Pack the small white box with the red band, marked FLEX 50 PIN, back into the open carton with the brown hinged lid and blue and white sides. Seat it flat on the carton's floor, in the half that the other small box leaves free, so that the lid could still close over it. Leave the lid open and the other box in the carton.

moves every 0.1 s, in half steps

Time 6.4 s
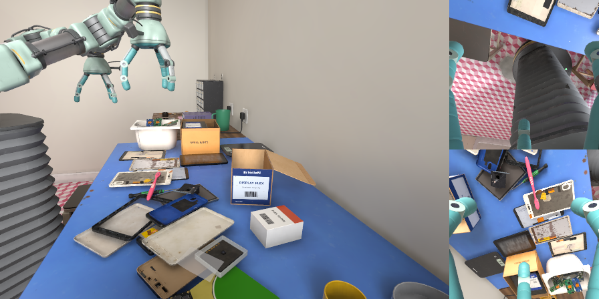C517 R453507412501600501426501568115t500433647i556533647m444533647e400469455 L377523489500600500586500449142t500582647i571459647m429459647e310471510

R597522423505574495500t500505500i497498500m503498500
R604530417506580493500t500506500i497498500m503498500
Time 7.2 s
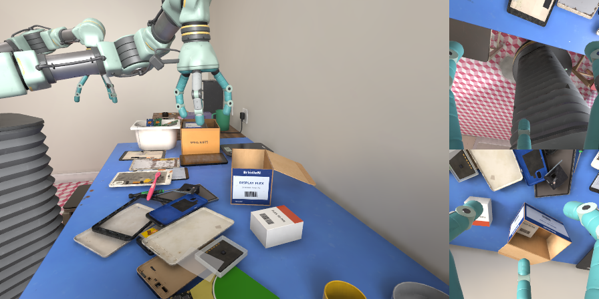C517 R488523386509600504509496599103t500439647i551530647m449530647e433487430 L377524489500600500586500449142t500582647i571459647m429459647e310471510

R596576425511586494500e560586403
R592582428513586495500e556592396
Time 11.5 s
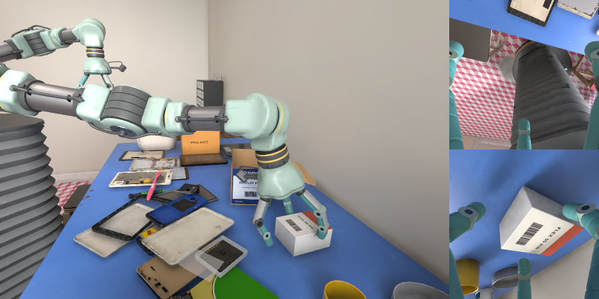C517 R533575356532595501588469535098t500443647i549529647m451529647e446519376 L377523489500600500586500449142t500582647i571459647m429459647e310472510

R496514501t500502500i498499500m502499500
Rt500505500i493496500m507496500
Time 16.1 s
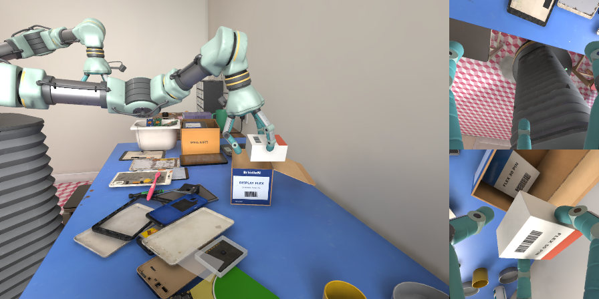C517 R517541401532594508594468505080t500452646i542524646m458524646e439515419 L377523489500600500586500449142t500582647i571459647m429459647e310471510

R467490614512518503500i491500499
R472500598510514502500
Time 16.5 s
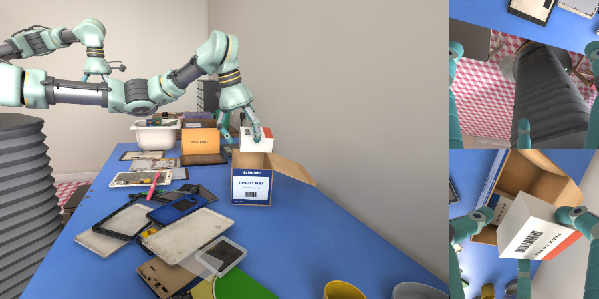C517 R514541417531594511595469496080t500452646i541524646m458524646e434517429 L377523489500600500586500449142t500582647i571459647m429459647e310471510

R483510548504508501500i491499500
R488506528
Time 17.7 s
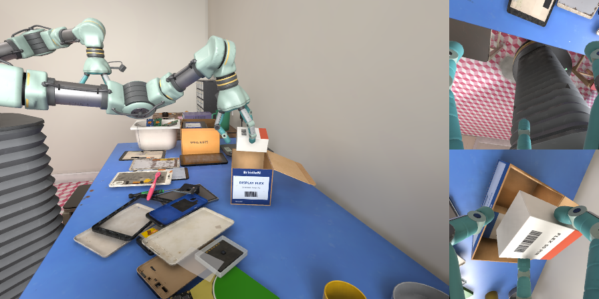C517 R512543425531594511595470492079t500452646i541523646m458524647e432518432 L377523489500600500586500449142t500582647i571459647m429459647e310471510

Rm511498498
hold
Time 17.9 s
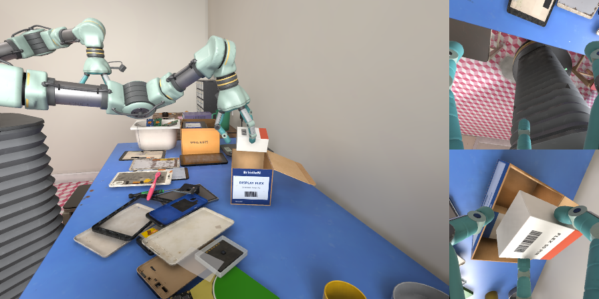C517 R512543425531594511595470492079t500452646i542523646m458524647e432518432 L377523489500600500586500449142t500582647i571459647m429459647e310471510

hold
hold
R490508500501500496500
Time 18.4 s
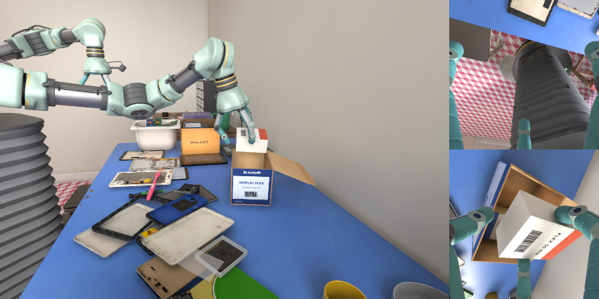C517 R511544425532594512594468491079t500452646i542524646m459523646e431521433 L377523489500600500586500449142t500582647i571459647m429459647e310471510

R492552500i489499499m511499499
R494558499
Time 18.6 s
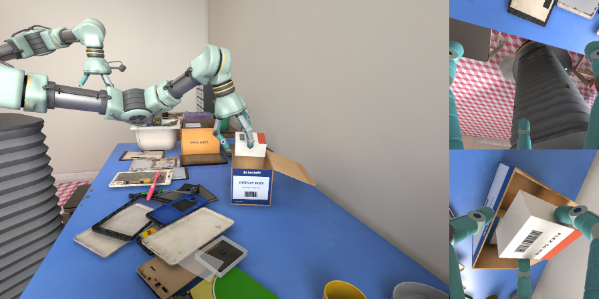C517 R511548425534593512594467491079t500452646i542524646m459523646e430525433 L377523489500600500586500449142t500582647i571459647m429459647e310471510

R494562499
R496558499
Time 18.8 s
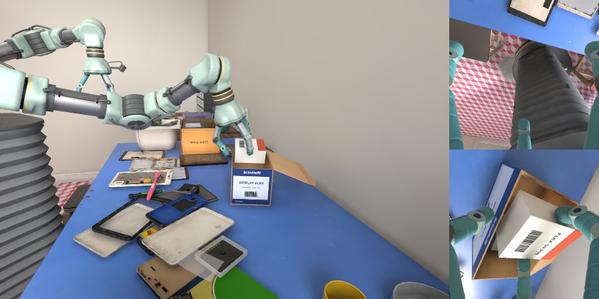C517 R511554425534593512594467491079t500452646i542524646m459524646e429529433 L377523489500600500586500449142t500582647i571459647m429459647e310471510

R496554499
R496548499498500498500
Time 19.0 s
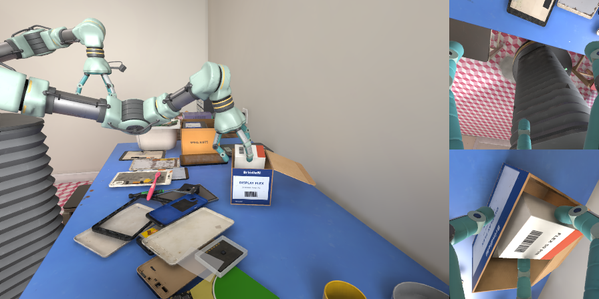C517 R511559425534593512594466491079t500452646i542524646m459524646e428532433 L377523489500600500586500449142t500582647i571459647m429459647e310471510

R497546497496500499500e492540488
R497540497i488499499
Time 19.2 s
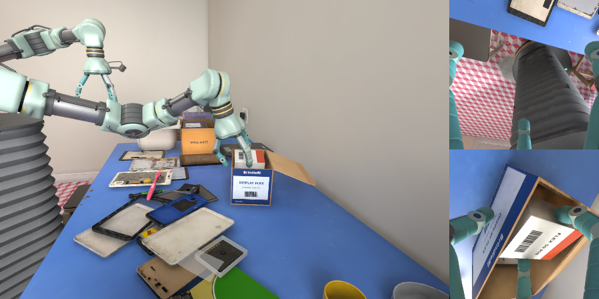C517 R511563425535593511594466491079t500452646i542524646m459524646e427535432 L377523489500600500586500449142t500582647i571459647m429459647e310471510

R497536497496500499500
R497528497496500499500
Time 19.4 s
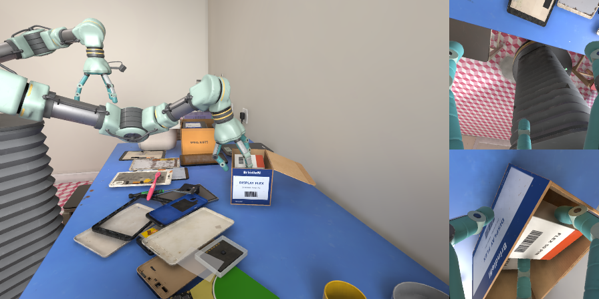C517 R511566425535593510594466492079t500452646i542524646m459524646e426538431 L377524489500600500586500449142t500582647i571459647m429459647e310471510

R497524497494500499500
R497518497
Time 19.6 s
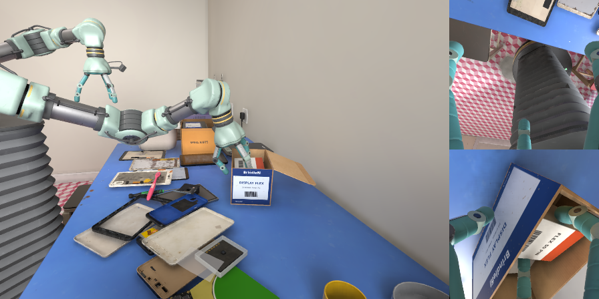C517 R511569425535593509594466492079t500452646i542524646m459524646e426540431 L377523489500600500586500449142t500582647i571459647m429459647e310471510

R497514497496500501500m511499499
Rm511499499
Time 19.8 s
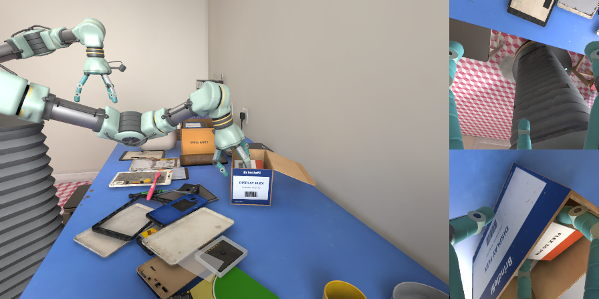C517 R511570425535593508594466493079t500452646i542524646m459524646e425541431 L377523489500600500586500449142t500582647i571459647m429459647e310471510

R496502499m511499500
Ri487499499
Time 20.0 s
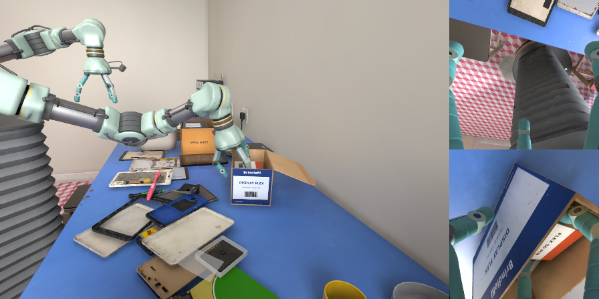C517 R511571425534594507594466493079t500452646i542524646m459524646e425541431 L377523489500600500586500449142t500582647i571459647m429459647e310471510

hold
hold
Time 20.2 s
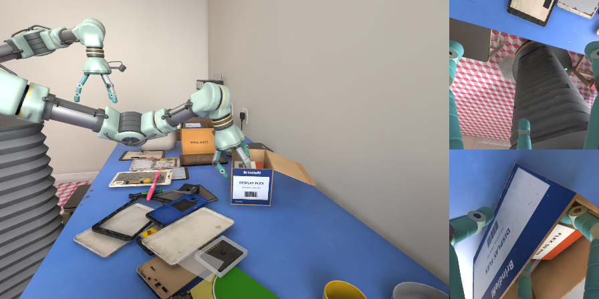C517 R511571425534594507594466493080t500452646i542524647m459525647e425541431 L377523489500600500586500449142t500582647i571459647m429459647e310471510

Rt500496500i491501500m507500500
Rt500494500i493502500m505501500
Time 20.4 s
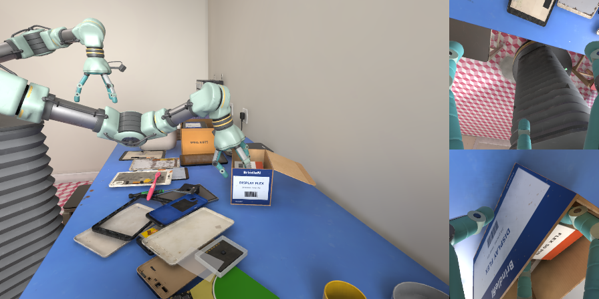C517 R511571425534594507594466493080t500452646i542525647m459525647e425541431 L377523489500600500586500449142t500582647i571459647m429459647e310471510

Ri494502500m504501500
Ri494501500m503501500
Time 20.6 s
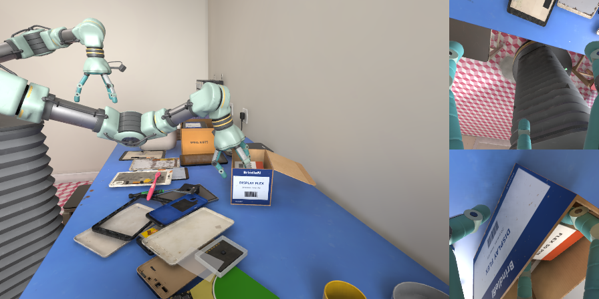C517 R511571425534594507594466493085t500447646i542526647m458526647e425541431 L377523489500600500586500449142t500582647i571459647m429459647e310471510

Ri495501499m502501499
Ri496500499m501501499
R497494497i497500499
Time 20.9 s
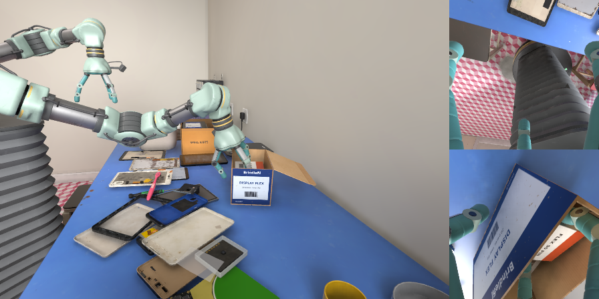C517 R511571425534594507594466493086t500447646i542527647m457526646e425541431 L377523489500600500586500449142t500582647i571459647m429459647e310471510

R497484493m501501500
R496470491i498500500m500501501
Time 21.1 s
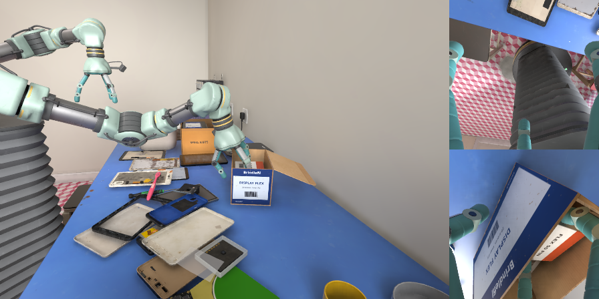C517 R511571424534594507594466493087t500447646i542527647m457527646e425541431 L377524489500600500586500449142t500582647i571459647m429459647e310471510

R498452491i499500500
R497436493m500500501
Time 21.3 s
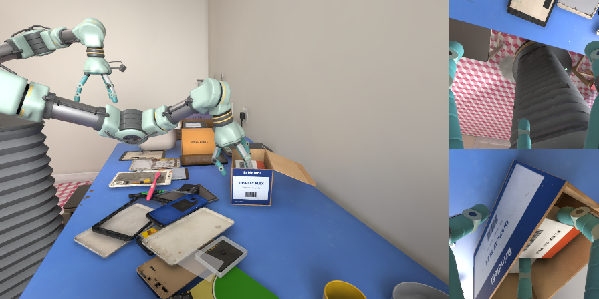C517 R511567424534594507594466493087t500447646i542527647m456528647e426539431 L377523489500600500586500449142t500582647i571459647m429459647e310471510

R497420495i501500500m500499500
R497408497t500497500i506501500m496501499
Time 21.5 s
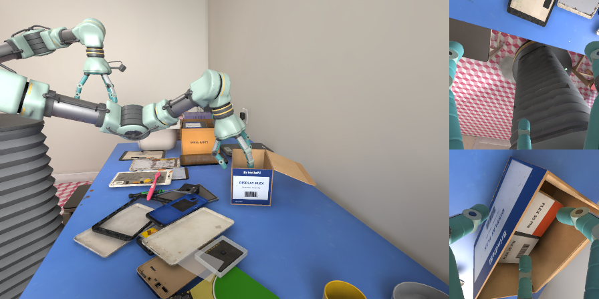C517 R511561424534594507594466493087t500446646i542527647m456527647e427536432 L377523489500600500586500449142t500582647i571459647m429459647e310471510

R495394497t500489500i514505500m488505499
R493384496t500484501i520510500m481509500
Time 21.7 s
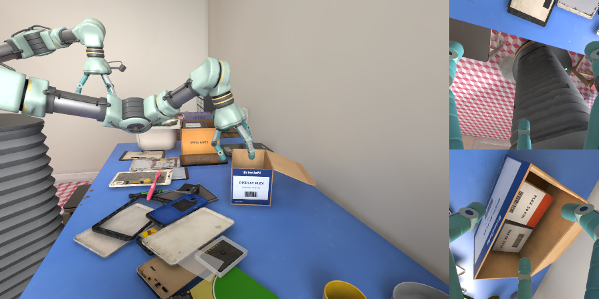C517 R511553423534594507594466493103t500439647i551530647m449530647e428530433 L377523489500600500586500449142t500582647i571459647m429459647e310471510

R482378496t500475500i523512500m478512500
R469378493t500482500m484509500
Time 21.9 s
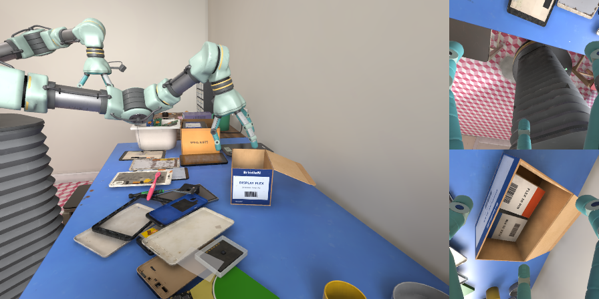C517 R510543423534594507594466493137t500423647i567538647m434538647e430523434 L377523489500600500586500449142t500582647i571459647m429459647e310471510

R453386490t500491499i508505499m492505499
R442398485t500497500
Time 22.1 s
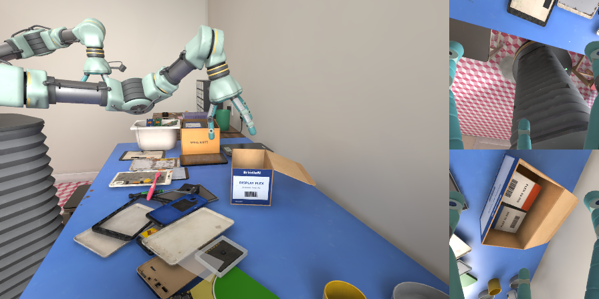C517 R506534422535594507594466493142t500419647i571541647m429541647e429516437 L377523489500600500586500449142t500582647i571459647m429459647e310471510

R438416482t500499500
R436432482
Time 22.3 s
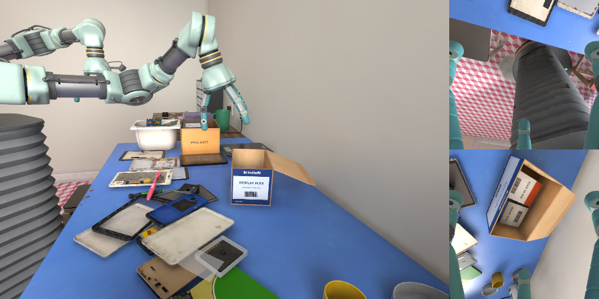C517 R501528421535593508594466493142t500417647i571541647m429541646e427510441 L377523489500600500586500449142t500582647i571459647m429459647e310471510

R442450483
R448462486
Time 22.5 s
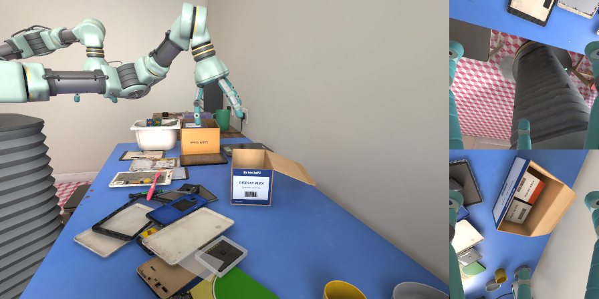C517 R497524420535593508594466493142t500418647i571541647m429541646e424505444 L377523489500600500586500449142t500582647i571459647m429459647e310471510

R465474490
hold
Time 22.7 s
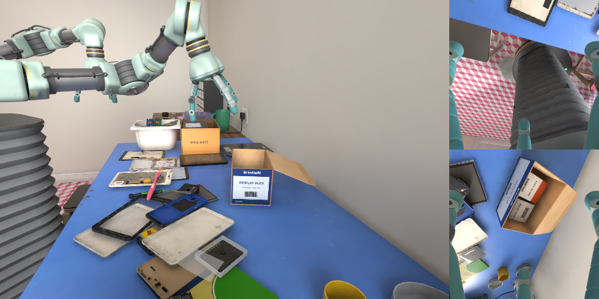C517 R494522419535593508594466493142t500418647i571541647m429541646e422503446 L377523489500600500586500449142t500582647i571459647m429459647e310471510

hold
hold
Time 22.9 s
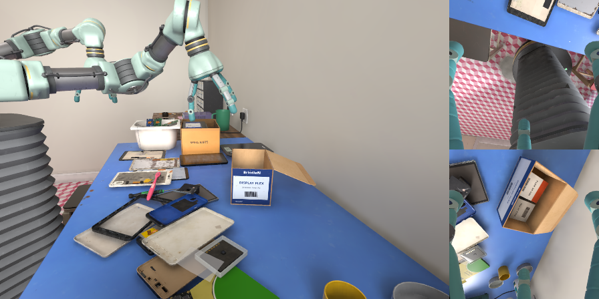C517 R494522419534594507594466493142t500418647i571541647m429541646e422502446 L377523489500600500586500449142t500582647i571459647m429459647e310471510

R496496499
hold
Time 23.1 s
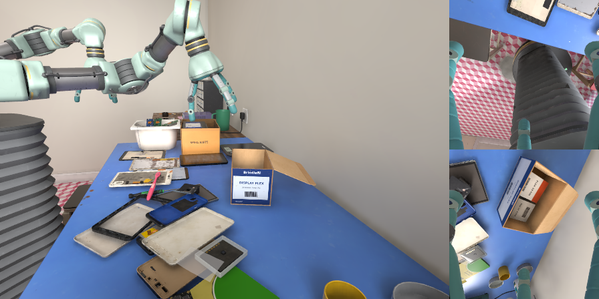C517 R494522419534594507594466493142t500418647i571541647m429541646e422502446 L377523489500600500586500449142t500582647i571459647m429459647e310471510

hold
hold
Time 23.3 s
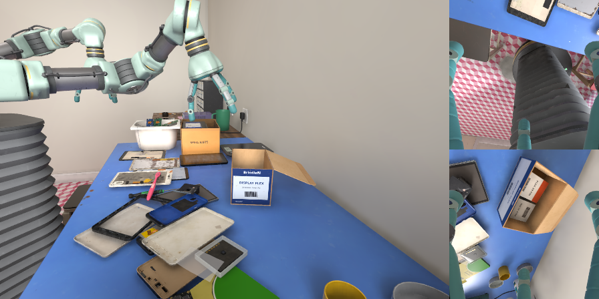C517 R494522419534594507594466493142t500418647i571541647m429541646e422502446 L377523489500600500586500449142t500582647i571459647m429459647e310471510

hold
hold
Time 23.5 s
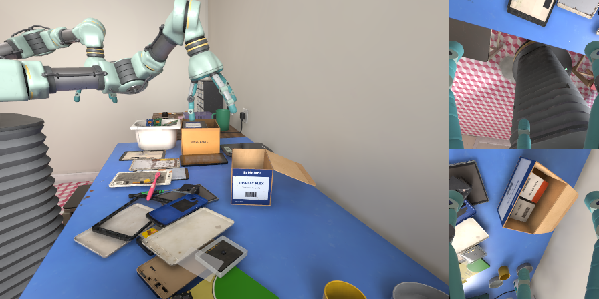C517 R494522419534594507594466493142t500418647i571541647m429541646e422502446 L377523489500600500586500449142t500582647i571459647m429459647e310471510

done
